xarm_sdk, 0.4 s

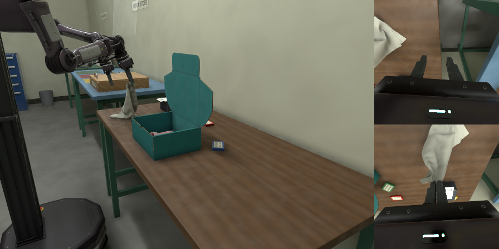R 493 11 220, 32 5 -95, 0 100 5, 2. L 446 289 163, 21 -9 -97, 17 98 -6, 44. Base. Camera 91 -1359 446, 45 83 -33, 88 -48 0
right.set_servo_cartesian([492.8, 10.9, 220.0, 177.0, 18.6, 179.1])
right.set_gripper_position(18)
left.set_servo_cartesian([446.0, 289.3, 162.6, -176.7, 12.6, 170.9])
left.set_gripper_position(338)
base.move(0.0, 0.0, 0.0)

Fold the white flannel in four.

right.set_servo_cartesian([494.2, 43.8, 258.9, 175.6, 22.7, 178.1])
right.set_gripper_position(0)
left.set_servo_cartesian([445.9, 289.3, 162.6, -176.7, 12.6, 170.9])
